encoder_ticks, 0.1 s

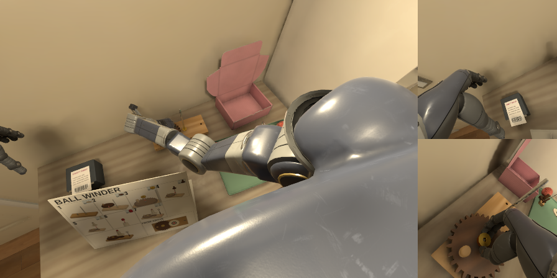R joints -28 46 6 26 -37 -82 123, 566 -88 63, 12 7 -99, 4 -100 -7, 21, tips 12 28 124, 24 64 125, 6 63 125, -10 41 57, -21 41 53. L joints 53 53 -48 107 40 -98 18, 508 290 390, 0 0 -100, -100 0 0, 96, tips 15 12 123, 21 -106 124, 4 -106 125, -13 -107 122, -28 -104 102. Torso joints 734. Base. Head -33 62. Camera 87 -32 796, 39 -26 -88, -55 -84 0
1732,2569,2112,2342,1622,1120,3451,21,12,28,124,24,64,125,6,63,125,-10,41,57,-21,41,53,2655,2656,1501,3260,2507,928,2251,96,15,12,123,21,-106,124,4,-106,125,-13,-107,122,-28,-104,102,734,0,0,2048,1672,2753

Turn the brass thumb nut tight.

1738,2622,2123,2251,1621,1117,3525,6,18,45,119,23,56,123,6,58,122,-10,41,57,-21,41,52,2653,2657,1501,3259,2507,927,2252,96,15,12,123,21,-106,124,4,-106,125,-13,-107,122,-28,-104,102,734,0,0,2048,1672,2752
